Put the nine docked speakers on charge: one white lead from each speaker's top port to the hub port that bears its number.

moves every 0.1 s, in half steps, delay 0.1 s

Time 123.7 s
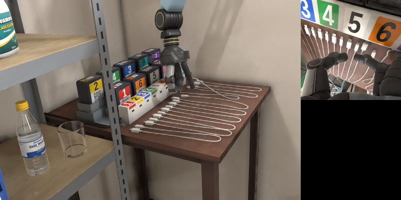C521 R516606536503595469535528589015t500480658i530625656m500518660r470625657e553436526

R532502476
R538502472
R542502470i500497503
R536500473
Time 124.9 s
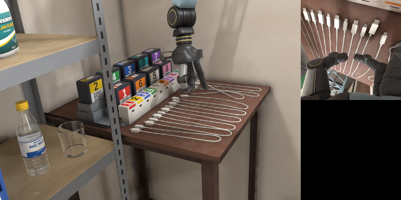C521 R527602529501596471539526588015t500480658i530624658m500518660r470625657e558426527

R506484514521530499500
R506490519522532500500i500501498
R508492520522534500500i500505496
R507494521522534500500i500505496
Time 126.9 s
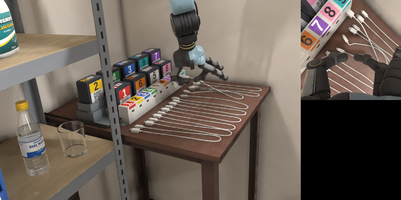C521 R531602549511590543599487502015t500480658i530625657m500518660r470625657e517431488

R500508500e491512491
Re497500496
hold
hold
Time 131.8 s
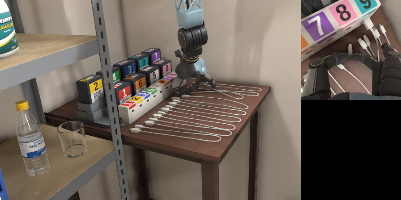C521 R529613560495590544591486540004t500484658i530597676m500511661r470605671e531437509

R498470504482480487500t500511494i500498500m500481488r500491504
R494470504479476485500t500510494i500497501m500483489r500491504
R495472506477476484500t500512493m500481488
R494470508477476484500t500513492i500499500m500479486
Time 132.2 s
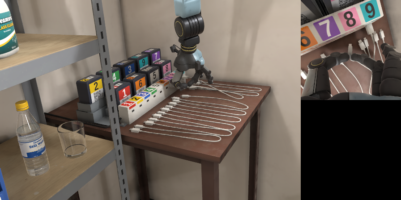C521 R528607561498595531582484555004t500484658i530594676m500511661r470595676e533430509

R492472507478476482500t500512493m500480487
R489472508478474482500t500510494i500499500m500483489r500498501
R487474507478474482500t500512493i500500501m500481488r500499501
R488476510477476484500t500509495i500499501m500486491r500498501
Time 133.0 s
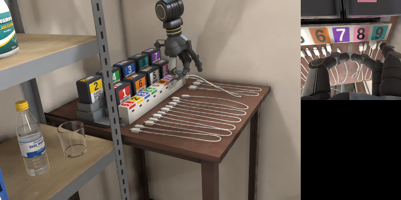C521 R523598564515599504555489583004t500484659i530593677m500511661r470594677e534429509

R479492514494492499500
R480490513498496508500t500509494m500486491
R487492512501498512500t500510493m500483489r500501500
R489492508504500515500t500511493m500482489
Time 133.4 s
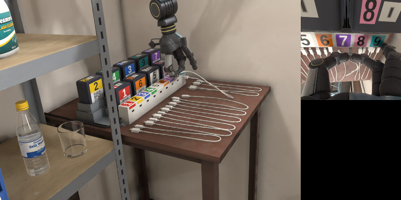C521 R520596566513599502552491585004t500484659i530594676m500511661r470594677e536429511

R489494504504500513500t500508495i500499501m500487492r500499500
R494496504505500512500m500488493r500499500
R495500502
R500500500
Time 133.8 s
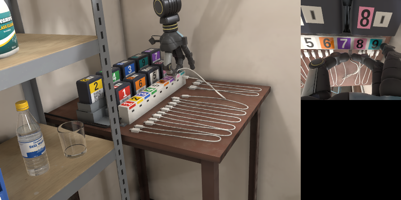C521 R518596567505600505552493585004t500484659i530594677m500511661r470594677e540426514

R506492496
R513482493
R513462491
R511448492500496500500
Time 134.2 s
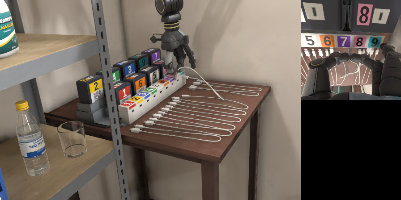C521 R520592566505600505552493585004t500484659i530594677m500511661r470594677e541422513

R504444496500484496500
R501448498500470491500
R496450500498464490500i500501499m500487492
R496452498498462490500r500501500
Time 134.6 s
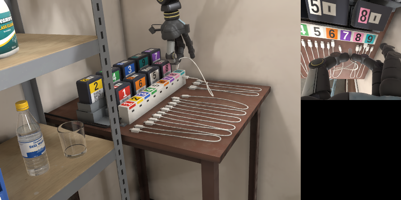C521 R520581565508599506537491592004t500484659i530594677m500511661r470594677e541413509

R496450500501462489500t500510494m500485491
R496452500501462489500t500511493m500482489
R490450502501464489500t500512492m500480487e501468480
R487454503498464490500t500514491m500478485e502472483
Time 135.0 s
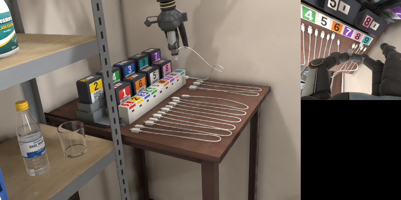C521 R519571566513599510511489599004t500484659i530594676m500511661r470595677e541406505

R479458507500464491500t500513491m500479486r500499500e496480482
R470466510501462489500t500514491e490490484
R460476513501462489500t500515490m500477484e487500487
R458482517501464489500
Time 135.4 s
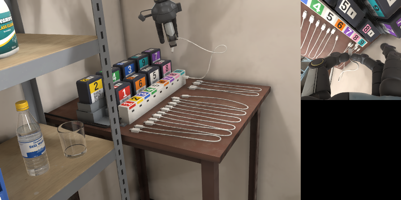C521 R515565567516598513487489599004t500484659i530594676m500511661r470594677e540403502

R457488519500464491500
R454490515500464491500
R454492517500462491500
R454492515501462489500
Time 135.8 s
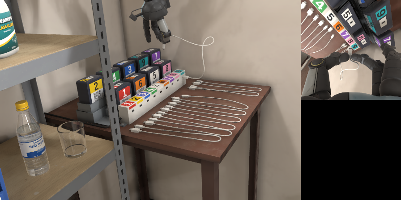C521 R505562571519596518459491591004t500484659i530594676m500511661r470594677e536406501

R455494518501462489500
R455494518502464492500
R456498521502464492500
R457502523502464492500
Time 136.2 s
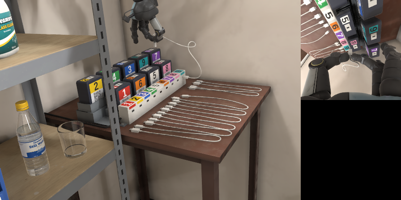C521 R497561574520595523439494579004t500484659i530594676m500511661r470594677e534409500

R457506523500462491500
R457508523500464491500
R456512525502468492500
R455514527501474494500
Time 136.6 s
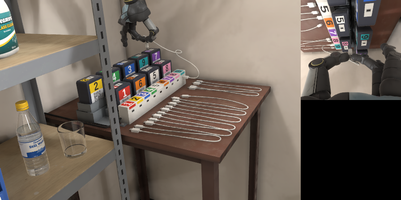C521 R487562580520594529419499559004t500484659i530594676m500511661r470594677e531417501

R462524523502484496500
R474528516
R487522507502498501500
R495508502t500512492i500499501m500481488
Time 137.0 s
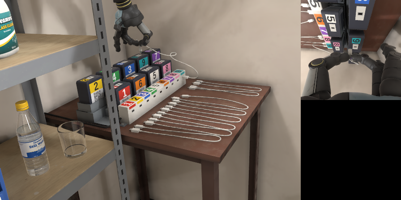C521 R481567584520593531415501553004t500484659i530594676m500511661r470594677e529425503

Rt500509494i500497502m500487492r500498501
Rt500508495i500498501m500488493r500499500
Ri500499500
Ri500501499r500501500
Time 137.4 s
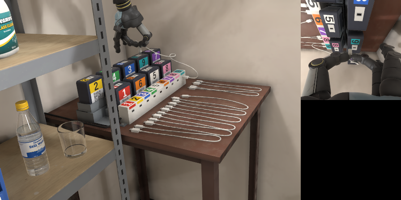C521 R481567584519593531415500552004t500484659i530592677m500511661r470592677e529425503

hold
hold
R497504510500498504500
R493508519500498509500
R493510523500498509500
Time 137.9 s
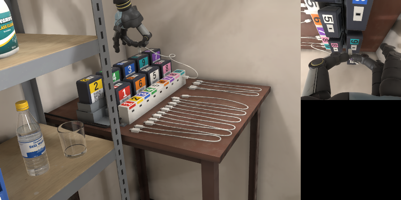C521 R480568585516594531414498552004t500484659i530594676m500511661r470594677e530426504

R493510519501498507500
R496510509500498504500
R499510502
R500508500
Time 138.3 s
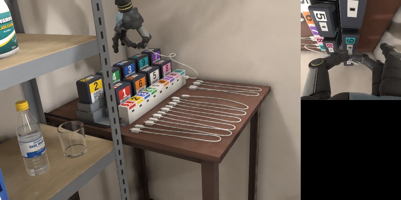C521 R479570588513594531414495551004t500484659i530594676m500511661r470594677e531428506

R500508500
R499510497i500501500m500487493r500501499
R501514498t500510494m500485491
R500516500t500511493m500483489
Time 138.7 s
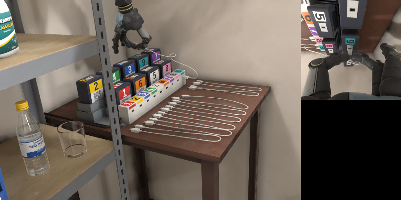C521 R479571588512594531414494551004t500484658i530595676m500511661r470594677e531428506

R502516501t500513492m500481488
R502520501t500514492m500478487
R502522501t500515491m500476486
R502526501m500476485
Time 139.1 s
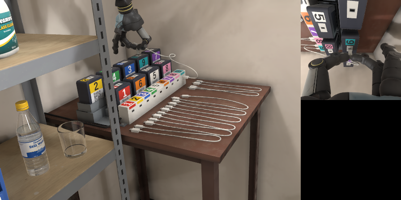C521 R479571588512594532414494551005t500484658i530595676m500512660r470595676e531429506

R502528501
hold
hold
R505522503
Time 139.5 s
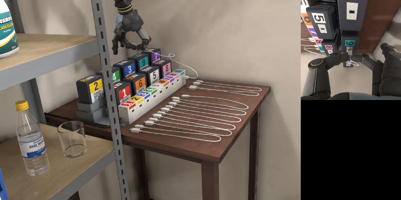C521 R478571587512594532414494551005t500483658i530595676m500511660r470595676e530429506

R505516503
R505512503
R505510503
R505508503
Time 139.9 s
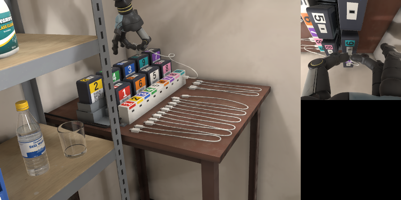C521 R478571587512594532414494551005t500483658i530595676m500511660r470595676e531429506

hold
hold
R502504501
R502500501
R502498501494500504500
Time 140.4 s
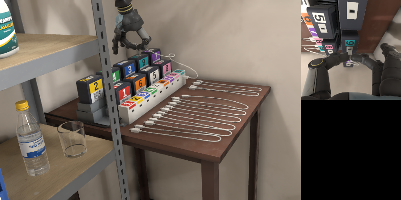C521 R478571588512594531414494551005t500483658i530595676m500511660r470595676e531429506

R504498502489500508500
R506498505486500511500
R506498505486500511500t500514492i500499500m500478486r500499500
Rt500515490m500476484
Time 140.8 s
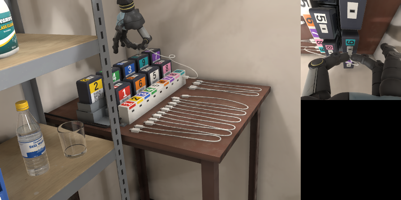C521 R479571588508597525414494551004t500483659i530595676m500511661r470595676e537428512

Rt500514492m500478486
R499500497499500502500t500513492m500480487
Rt500510495i500498501m500485492r500498501
R500500500t500508495i500499501m500487493r500499501
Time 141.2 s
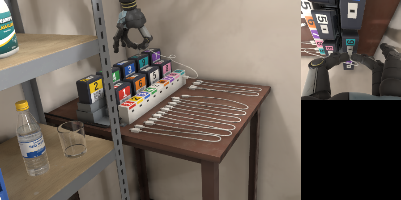C521 R479571588506597522414493551004t500483659i530594676m500511661r470594676e539427513

hold
Ri500501500r500501500
R500500500
hold
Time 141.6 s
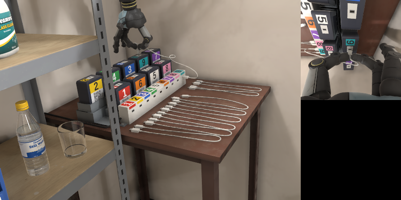C521 R479570588505597522414493551004t500483659i530593677m500511661r470593677e539427513

R501500503493500501500
R501498503483500507500
R502498505480500508500t500509495i500501499m500486492
R502500505t500510494m500484490r500501499
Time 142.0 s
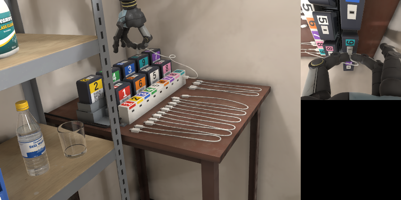C521 R479570588503599515415495552004t500483659i530594677m500511661r470594677e544429518

R498504499495500502500t500512493m500482489
Rt500511494m500483490
R500506500t500512493m500482489
Rt500513492m500480487
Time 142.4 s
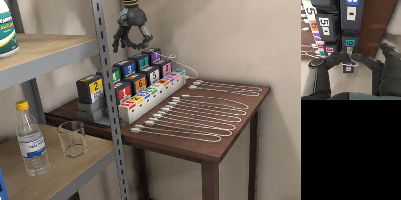C521 R479570588502599511414495552004t500483659i530594676m500511661r470594676e545431519

Rt500514491m500478485
Rt500516490m500476483
hold
hold
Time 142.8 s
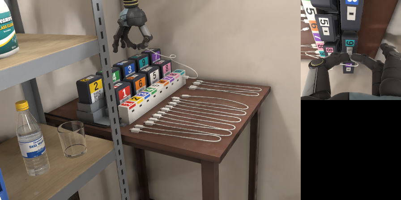C521 R479571588501599511415495552004t500484659i530594676m500511661r470595676e545431519

hold
R502502501
R504502502
hold
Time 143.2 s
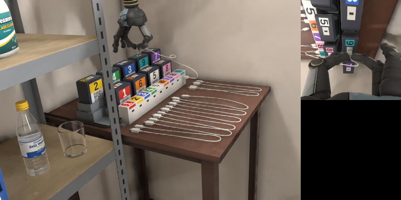C521 R479571588501599511415495552004t500484659i530594676m500511661r470595676e545431519

R504502500
hold
R504504502
hold
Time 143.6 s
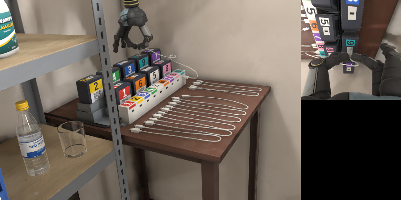C521 R479571588501599511415495552004t500484659i530594676m500511661r470595676e545430520

hold
hold
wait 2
R502504501
R500506500
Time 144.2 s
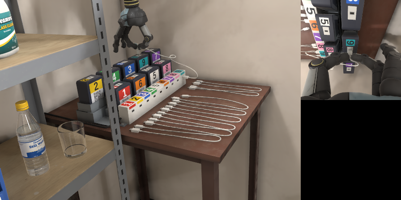C521 R479571588501599511415495552004t500484659i530594676m500511661r470595676e545430520

R500508500
hold
R502512501
hold
R502512501
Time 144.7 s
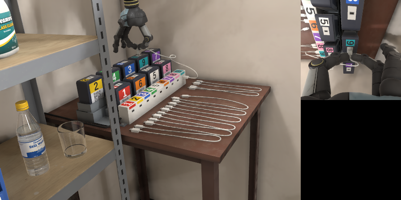C521 R479571588501599511415495552004t500484659i530594676m500511661r470595676e545431519

hold
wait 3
R503516499
R503520499
R503522499
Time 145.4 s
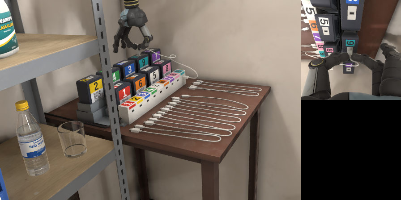C521 R479571588501599511415495552004t500484659i530594676m500511661r470595676e545431520

R502524501
hold
hold
hold
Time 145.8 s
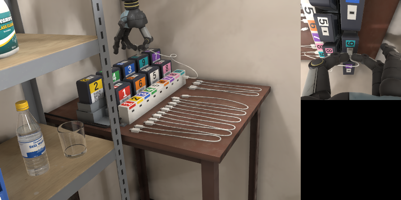C521 R479572588501599511415495552004t500484658i530594676m500511660r470595676e545432520

hold
hold
R501512498
R501508498
R500506500
R500504500
hold
hold
R500500500
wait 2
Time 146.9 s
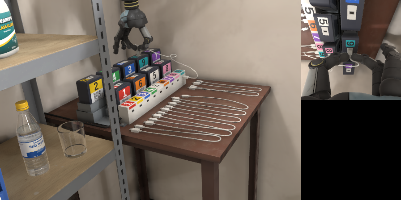C521 R479572588502599511415495552004t500484659i530594676m500511661r470595676e545432520

hold
Rt500515491i500502500m500477485r500502500
Rt500508494i500511495m500487491r500511495
Rt500499498i500522488m500501497r500518490
Rt500494499i500522486m500509499r500525484
Rt500493500i500520486m500510500r500521485
Rm500510501
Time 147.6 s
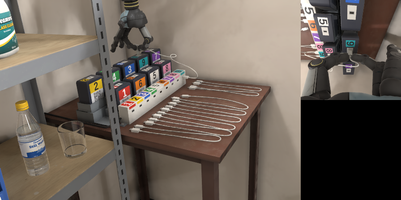C521 R479572588502599511415495552006t500483657i530614666m500512659r470611667e545432520

Rt500497500i500509492m500504500
Ri500505496m500501500r500503497
Rm500499500
R500498500
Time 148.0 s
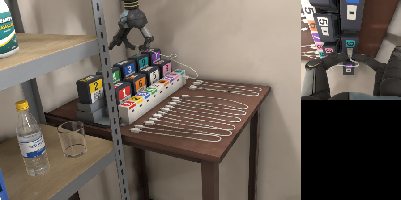C521 R479572588501599511415495552020t500477657i530624658m500521660r470622659e545432520

R501492498t500501500
R499484493
R495472488
R490456484
